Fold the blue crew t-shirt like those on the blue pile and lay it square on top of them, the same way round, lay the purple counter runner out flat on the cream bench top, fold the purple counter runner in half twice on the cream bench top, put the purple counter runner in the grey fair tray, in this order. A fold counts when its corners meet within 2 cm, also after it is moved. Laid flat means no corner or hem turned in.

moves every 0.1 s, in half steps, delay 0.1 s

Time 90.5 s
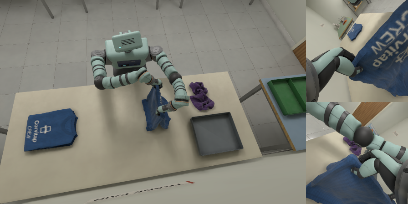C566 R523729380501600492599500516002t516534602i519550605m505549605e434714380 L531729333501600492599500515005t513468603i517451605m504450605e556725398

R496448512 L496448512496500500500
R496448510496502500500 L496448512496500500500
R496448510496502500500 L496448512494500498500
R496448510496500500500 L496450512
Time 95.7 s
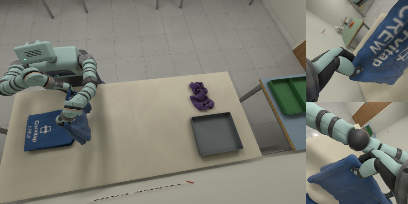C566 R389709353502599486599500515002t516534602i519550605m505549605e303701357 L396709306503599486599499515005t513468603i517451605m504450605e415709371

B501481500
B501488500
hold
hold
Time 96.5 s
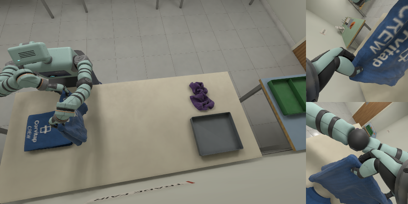C566 R384709352502599486599500515002t516534602i519550605m505549605e297701356 L391709305502599486599500515005t513468603i517451605m504450605e410709369

hold
hold
hold
hold
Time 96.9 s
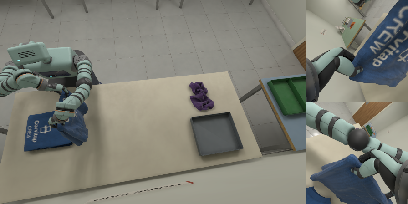C566 R384709352502599486599500515002t516534602i519550605m505549605e297701356 L391709305502599487599500515005t513468603i517451605m504450605e410709369

hold
hold
hold
hold
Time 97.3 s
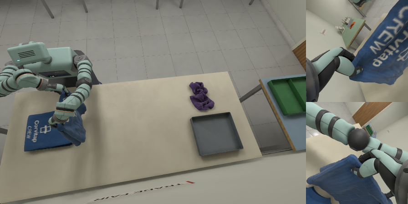C566 R384709352502599486599500515002t516534602i519550605m505549605e297701356 L391709305502599487599500515005t513468603i517451605m504450605e410709369

hold
hold
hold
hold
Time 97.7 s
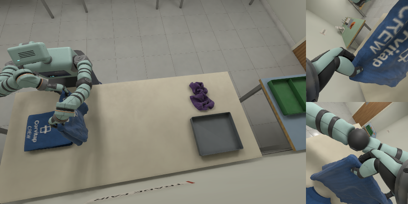C566 R384709352502599486599500515002t516534602i519550605m505549605e297701356 L391709305502599487599500515005t513468603i517451605m504450605e410709369

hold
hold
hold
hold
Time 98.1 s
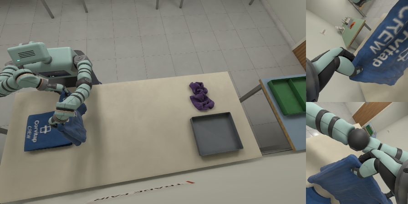C566 R384709352502599486599500515002t516534602i519550605m505549605e297701356 L391709305502599487599500515005t513468603i517451605m504450605e410709369

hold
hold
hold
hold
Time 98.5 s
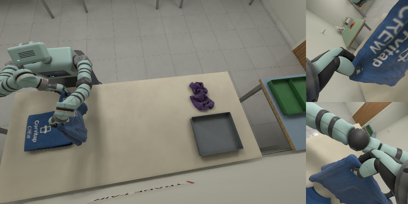C566 R384709352502599486599500515002t516534602i519550605m505549605e297701356 L391709305502599487599500515005t514468603i517451605m504450605e410709369

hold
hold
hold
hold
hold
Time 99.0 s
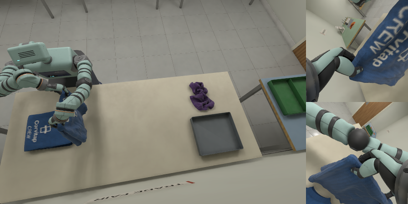C566 R384709352502599486599500515002t516534602i519550605m505549605e297701356 L391709305502599487599500515005t514467603i517451605m504450605e410709369

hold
R494504504 L494504506
R490512504500498500500 L490512506500498500500
R484520504 L488522508
R480524504500496500500 L486530508500498500500
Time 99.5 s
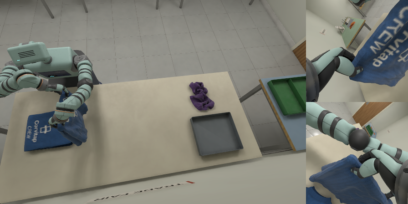C566 R383711352502599486599500516002t516534602i519550605m505549605e295703354 L390711306502599487599500516005t514467603i517451605m504450605e414714369

R476528504 L480532508500496502500
R472530504500496500500 L476530506500496502500
R468526504500496500500 L472524504
R464518500 L466518502500498500500
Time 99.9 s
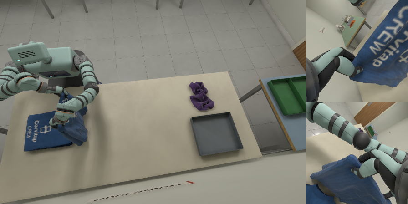C566 R378718352502599486598500519002t516534602i519550605m505549605e288708349 L386719306502599486598500519005t513468603i517451605m504450605e418722368

R460512498 L462512500
R458508498 L458508498
R456504496 L456504496
R454500494 L454500496
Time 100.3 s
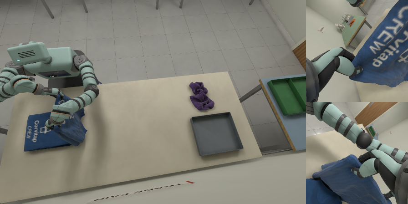C566 R369722351503599486598500519002t516534602i519550605m505549605e280711346 L378722305503599487598500519005t513468603i517451605m504450605e415725366

R452500494 L454500496
R454502496 L454502496
R454502496 L456502496
R456500494 L456500496498500502500
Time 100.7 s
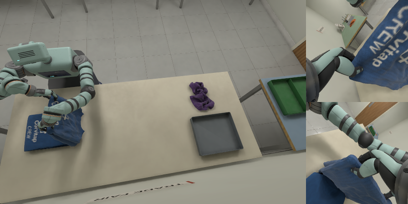C566 R359723349503599486598500519002t516534602i519550605m505549605e270713345 L368723303502599487598500519005t513468603i517451605m504450605e409725364

R458500494 L460500496
R462500496 L464500496
R472500500 L472500500
R480498500 L480500502
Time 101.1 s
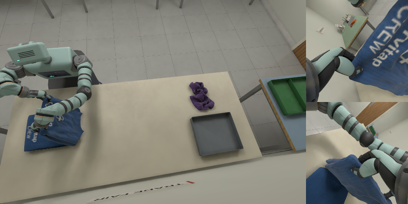C566 R351724348503599486598500519002t516534602i519550605m505549605e263714345 L360724302502599486598501519005t513468603i517451605m504450605e404724362

L490498502
R498496502
hold
hold
hold
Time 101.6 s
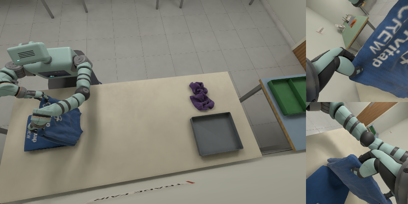C566 R349724347502599486598500519002t516534602i519550605m505549605e262715345 L358724301502599486598501519005t513468603i517451605m504450605e403724362

hold
R500496504 L502496502
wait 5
R494500502 L494500502
R488506500 L488506500
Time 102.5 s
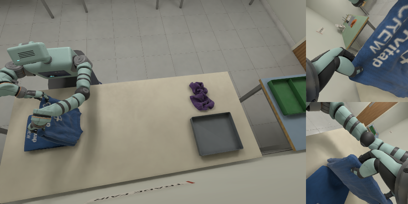C566 R349724347502599486598500519002t516534602i519550605m505549605e262715345 L358724301502599486598501519005t513468603i517451605m504450605e403724362

R478512498500498498500 L478512500
R470516496502498496500 L470516498498500498500
R464518496 L466518496
R464518496502500498500 L466518498498500500500
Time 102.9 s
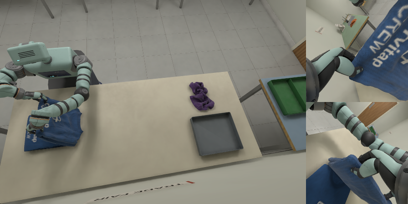C566 R344727346504599487598498520002t516534602i519550605m505549605e255719345 L353728300503599486598500519005t513468603i517451605m504450605e400727361

R466518496502500496500 L466520498
R466520496 L466520496498500500500
R464520494502500498500 L466520496
R464520494502498498500 L466518498496500500500
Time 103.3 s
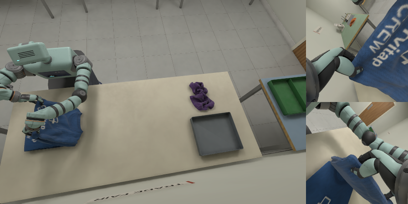C566 R336732345507599488598496520002t516534602i519550605m505549605e246725346 L345733298503599485598500519005t513468603i517451605m504450605e396729360

R466520496502498496500 L466520498
R466520496 L466520496
R466520496502500498500 L466520496
R466518496502500498500 L468518498498500500500
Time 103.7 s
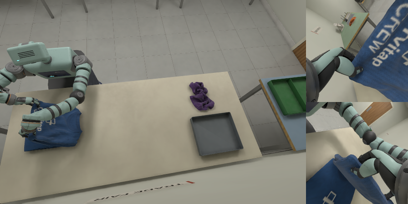C566 R328738343509599490598493521002t516535602i519550605m505549605e238731349 L337738297503599483598500519005t513468603i517451605m504450605e391732359

R466518496502500496500 L468518498
R466520496 L468518496496500502500
R468520496500500498500 L468518498
R472516496502500498500 L472518498498500500500
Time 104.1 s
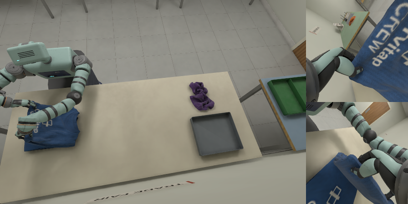C566 R320743341512599491597490520002t516535602i519550605m505549605e230735353 L330743295503598482598501519005t513467603i517451605m504450605e386734359

R478510498 L478512498
R486508498 L486506500498500500500
R494502500500498500500 L494502502
hold
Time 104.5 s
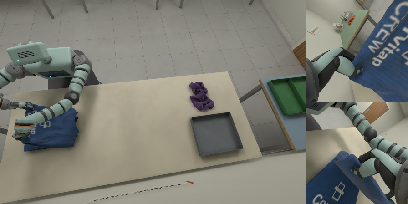C566 R316746340513599492597489520002t516535602i519550605m505549605e226738355 L325746294503598481598501519005t513467603i517451605m504450605e383735359

hold
hold
hold
R502496504 L504496506
hold
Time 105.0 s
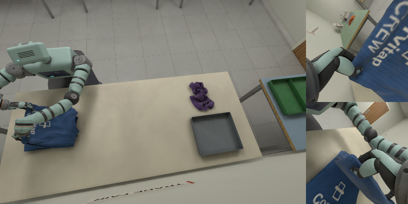C566 R316746340513599492597489521002t516535602i519550605m505549605e226738355 L325746294503598481598501519005t513467603i517451605m504450605e383735359

L504496504
hold
hold
R498502502500500498500 L498502504
R494508502 L494508502
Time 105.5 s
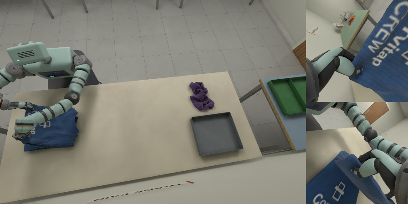C566 R316746340513599492597488521002t516535602i519550605m505549605e226738355 L325746294503598481598501519005t513467603i517451605m504450605e383735359

R486516500500500498500 L488516500498500500500
R482522498 L484522500
R480526498500500498500 L480526500498500500500
R478528498502500496500 L478528500
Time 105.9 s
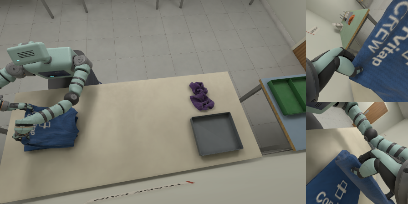C566 R312750340515599493597487521002t516535602i519550605m505549605e222742359 L322751293503598480598501519005t513467603i517451605m504450605e381738358

R478530498502500496500 L478530500496500500500
R476530498502500498500 L478530500
R476530498502500498500 L478530500496500500500
R478530500502500496500 L478530500
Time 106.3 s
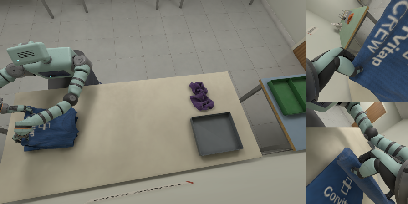C566 R308757339518598494597484521002t516535602i519550605m505549605e218745362 L317757292503598479598501519005t513467603i517451605m504450605e379741359

R478530498 L478528500m500513494
R476528498500500498500 L478528500496498500500
R476528498502498496500 L478530500m501513494
R478530498502498496500 L478530500496500500500
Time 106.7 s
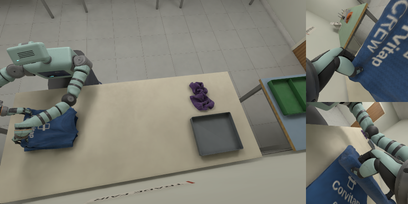C566 R302765338521598495596481521002t516535602i519550605m505549605e212750369 L311765291504597476598501520005t513468603i517451605m502450605e374745359

R478530498 L478530500
R476530498502500498500 L480528500
R476530498502500496500 L480528500496500500500
R478528498 L478528500
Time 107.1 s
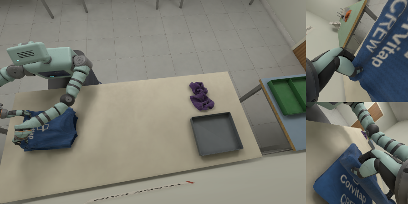C566 R296773336524597497595477521002t516535602i519550605m505549605e209754374 L306773290504597475598501519005t513468603i517451605m503450605e369747360

R478526498500500498500 L480526500
R480524500502500498500 L482524502498500500500
R486518500502500498500 L486518504
R492510500 L492510504
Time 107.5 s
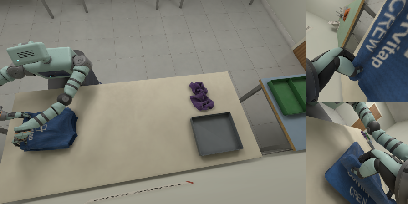C566 R292778336526597498595475521002t516535602i519550605m505549605e207756377 L301778289505596474598501519005t513468603i517451605m503450606e365747362

R496504502 L500502504498500500500
L502498504
hold
hold
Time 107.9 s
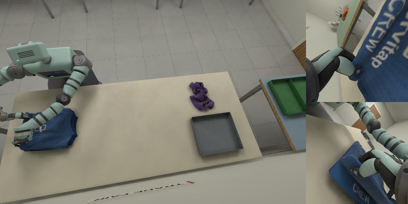C566 R291780335526597499595475520002t516535602i519550605m505549605e207757378 L300780289505596473598501519005t513468603i517451605m503450606e363747362

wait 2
R500496502 L500496506498500502500
R496496502t500522489i498481491m499491495 L498496504t503473486i500520491m501512494
R494496502t498507498i498492497m499497498 L498496504498500504500t502479491i500515494m501509496
R494496502t498494502i501500500m499502500 L498494506t500494498i501505498m501502498e498494498
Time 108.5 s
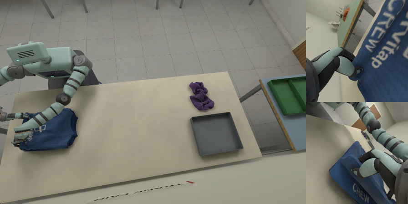C566 R290780335526597499595475520002t515534603i515550605m504548605e206757379 L299780289504596472598502519005t513468603i516451605m503450606e363748362

R496496502t498489502i502505500m500507500 L498494504498502502500t500507501i501496500m500496499e496488500
R496494502t498492501i502502500m500504500 L498494504498502504500t499506501i501497500m500498499e494492500
R496496502t498489500i501507500m500507500 L498494504t499511501i500492500m500493500e494496502
R496496502t499497500i500502500m500502500 L498494506498500502500t499507500i500495500m500497500e494496502
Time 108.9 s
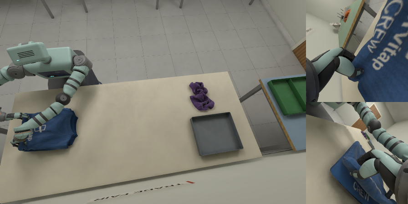C566 R289780335526597498595475521016t513525605i518553605m503554605e206756379 L298780289501596471598504518014t513474604i518447605m503447605e363746362

R496496502t500494500i500507500m500506500 L498496506498500502500t500511500i500492500m500493500e494498502
R494494502m500505500 L498494504498502504500t500506500i500496500e494496502
R488492502i500504500 L492492504498502508500t500502500
R482490500498500502500 L486490504496504510500m500499500
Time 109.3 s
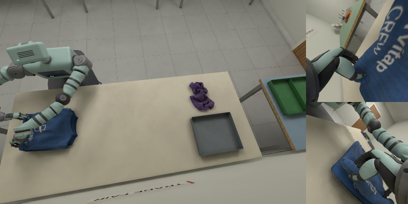C566 R287780335526597499595475520028t512519605i518559605m503559605e205756380 L297780289499595470598506518031t513483604i518439605m503440605e363746362

R480490500498500504500 L482490504494504512500
R480490500498500506500 L482490504494504514500
R480490498500500506500 L482490504494504514500e492498502
R482490500500502506500t500498500i500502500m500502500 L484490504494504512500t500501500i500498500m500498500e494494502
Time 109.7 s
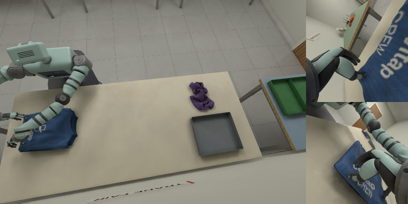C566 R283778334524597497595477521031t512518605i518561605m503561605e204753382 L292778288490594467598515515031t513483604i518439605m503439605e363747362

R488482504500504506500 L494482506
R498474508502506506500i500502500 L502476512498502504500t500503500i500497500m500497500
R502464512502510510500t500496500i500504500m500504500 L508466518498502504500t500504500i500496500m500497500
R502456514502514512500t500498500i500502500m500502500 L510460520i500497500
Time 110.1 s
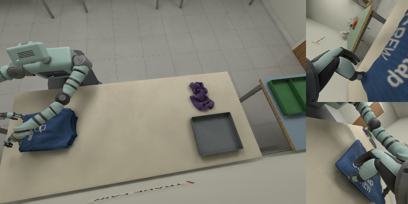C566 R280774335518598498597482517035t512516605i518563605m503563605e203746383 L289774289484592464597522512035t512484604i518437605m503436605e366746361

R502454514504514514500t500494500i500506500m500505500 L510456520498502502500t500506500i500495500m500495500
R500452514504514514500t500498500i500502500m500502500 L506456520498502504500t500503500i500498500m500498500
R500452514504514514500t500493500i500506500m500506500 L506456520498500504500t500506500i500494500m500494500
R502454514502514512500t501498500i500501500m500502500 L508458518498500504500t500502500i500498500m500498500
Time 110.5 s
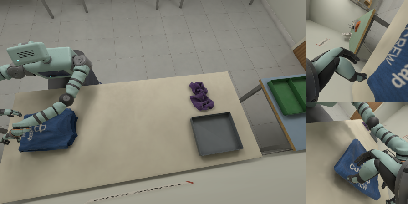C566 R279765337507600499600493506043t512512605i518568605m503567605e203736384 L291766292482591463597524511044t512489604i518432605m503432605e372744360

R502462512502512510500t501494500i500506500m500506500 L508464514t500506500i500494500m500494500
R500472510502508508500 L504472512i500496500
R500484506t500496500 L502484508
hold
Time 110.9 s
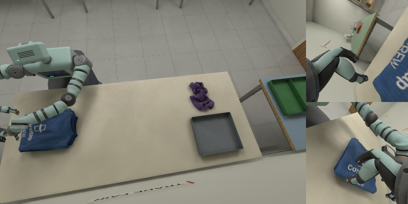C566 R279758339500600500600500498055t513506605i518573605m503573605e204732384 L291759294480591462596525510056t512495604i518426605m503426605e374742359

R502496504500500500500
hold
Rt500499500 L506496506
R502496504500504500500 L512494508
